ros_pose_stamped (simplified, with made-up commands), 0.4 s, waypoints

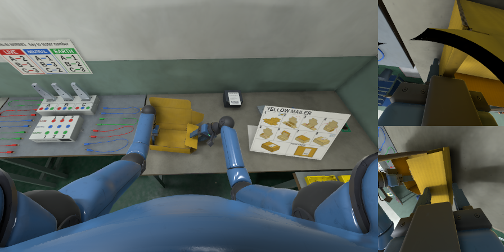R 488 -55 89, 8 63 -77, -10 -77 -64, 55. L 499 220 24, -34 9 -94, -14 -99 -4, 15. Base. Camera 95 -2 868, 52 -2 -86, -3 -100 0
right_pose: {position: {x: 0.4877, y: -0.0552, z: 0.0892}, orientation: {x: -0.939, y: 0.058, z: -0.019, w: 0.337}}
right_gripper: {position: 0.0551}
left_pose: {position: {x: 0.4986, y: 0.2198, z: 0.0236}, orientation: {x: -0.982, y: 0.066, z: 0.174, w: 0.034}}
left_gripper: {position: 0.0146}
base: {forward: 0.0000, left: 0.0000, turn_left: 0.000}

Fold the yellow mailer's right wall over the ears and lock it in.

right_pose: {position: {x: 0.4932, y: -0.0120, z: 0.0772}, orientation: {x: -0.981, y: 0.058, z: 0.006, w: 0.183}}
left_pose: {position: {x: 0.4970, y: 0.2197, z: 0.0167}, orientation: {x: -0.979, y: 0.069, z: 0.185, w: 0.048}}
left_gripper: {position: 0.0093}
